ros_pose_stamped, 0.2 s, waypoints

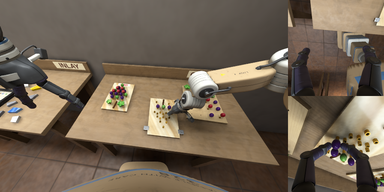R 419 -181 54, 37 3 -93, -46 87 -15, 20, tips 0 -18 146, 0 18 147. L 274 271 321, 0 0 -100, 0 -100 0, 126, tips 0 75 146, 0 -74 147. Base. Camera 97 0 558, 66 0 -75, -1 -100 0
right_pose: {position: {x: 0.4194, y: -0.1812, z: 0.0538}, orientation: {x: -0.251, y: 0.949, z: -0.031, w: 0.187}}
right_gripper: {position: 0.0197}
right_thumb: {thumb_x: 0.0000, thumb_y: -0.0182, thumb_z: 0.1456}
right_index: {index_x: 0.0000, index_y: 0.0180, index_z: 0.1471}
left_pose: {position: {x: 0.2740, y: 0.2708, z: 0.3207}, orientation: {x: -1.000, y: 0.000, z: 0.001, w: 0.000}}
left_gripper: {position: 0.1261}
left_thumb: {thumb_x: 0.0000, thumb_y: 0.0746, thumb_z: 0.1460}
left_index: {index_x: 0.0000, index_y: -0.0740, index_z: 0.1466}
base: {forward: 0.0000, left: 0.0000, turn_left: 0.000}

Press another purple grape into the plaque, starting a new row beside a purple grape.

right_pose: {position: {x: 0.4192, y: -0.1813, z: 0.0541}, orientation: {x: -0.251, y: 0.949, z: -0.031, w: 0.186}}
right_gripper: {position: 0.0273}
right_thumb: {thumb_x: 0.0000, thumb_y: -0.0227, thumb_z: 0.1451}
right_index: {index_x: 0.0000, index_y: 0.0214, index_z: 0.1461}
left_pose: {position: {x: 0.2743, y: 0.2709, z: 0.3204}, orientation: {x: -1.000, y: 0.000, z: 0.001, w: 0.000}}
base: {forward: 0.0000, left: 0.0001, turn_left: 0.001}
